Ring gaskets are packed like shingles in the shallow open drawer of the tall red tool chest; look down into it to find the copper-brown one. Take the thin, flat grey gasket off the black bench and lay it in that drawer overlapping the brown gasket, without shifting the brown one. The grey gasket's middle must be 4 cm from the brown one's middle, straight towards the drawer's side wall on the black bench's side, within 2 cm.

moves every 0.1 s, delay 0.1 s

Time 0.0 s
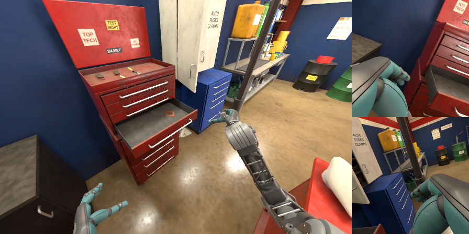C538 R557589371464556575582482554096t515488623i521606624m504606625r487607622e603637288 L446615292530555577590510458096t515512623i521394624m504394625r487393622e438645172 E458538

hold
E508501
E528502
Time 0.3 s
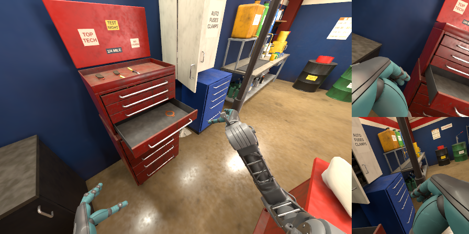C538 R557589371464556575582482554096t515488623i521606624m504606625r487607622e603637288 L446615292531555577590510458096t515512623i521394624m504394625r487393622e438645172 E458538

E558505
E591507
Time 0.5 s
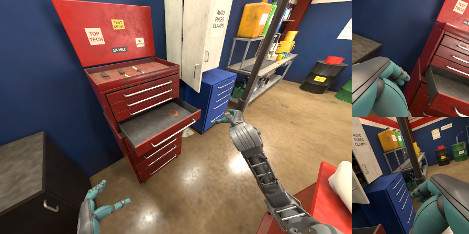C539 R565589368468556577585482549096t515488623i521606624m504606625r487607622e606637282 L449615295535555576588509453096t515512623i521394624m504394625r487393622e434645176 E461539

E620510
E643512
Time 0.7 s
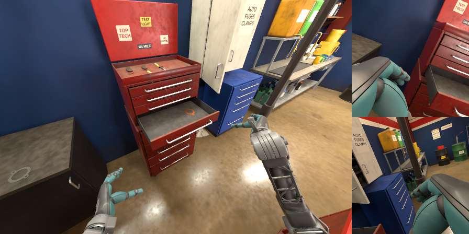C540 R591589353484556582593482531096t515488623i521606624m504606625r487607622e614637261 L463614304549555567577509436096t515512623i521394624m504394625r487393622e424645190 E472540

E656513
E659513
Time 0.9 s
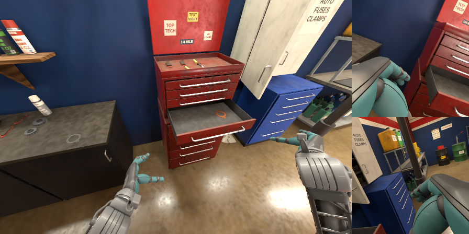C541 R623588321509556583598482501096t515488623i521606624m504606625r487607622e617636225 L486614313567555549554509416096t515512623i521394624m504394625r487393622e415645216 E490541

E652512
E635511
